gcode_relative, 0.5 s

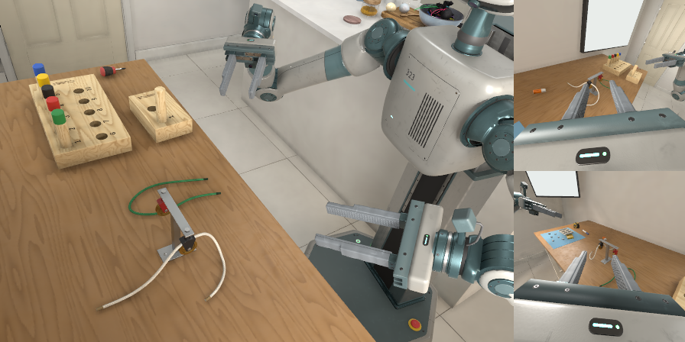R 547 -156 263, 51 81 -30, 82 -56 -12, 60. L 539 291 270, 65 -71 -25, -64 -70 33, 50. Base. Camera 861 655 781, -33 -67 -66, -93 35 10

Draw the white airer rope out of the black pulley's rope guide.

T1 G91 G1 X27.1 Y17.3 Z-20.8 A-4.3 B2.6 C-5.2 S60.2
T2 G91 G1 X28.7 Y-49.7 Z-44.2 A9.2 B5.2 C8.4 S50.4
